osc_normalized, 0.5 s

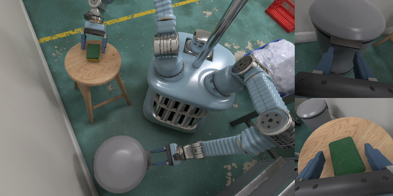R 117 -562 489, 81 13 -57, 16 -99 0, 94. L 524 -96 340, 35 -79 -50, -91 -41 0, 47. Camera 625 -219 1170, -44 0 -90, -27 95 13

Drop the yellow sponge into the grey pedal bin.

[0.028, 0.003, -0.061, 0.000, 0.001, 0.004, -0.81, 0.034, -0.075, 0.212, -0.039, -0.022, -0.005, 0.00]
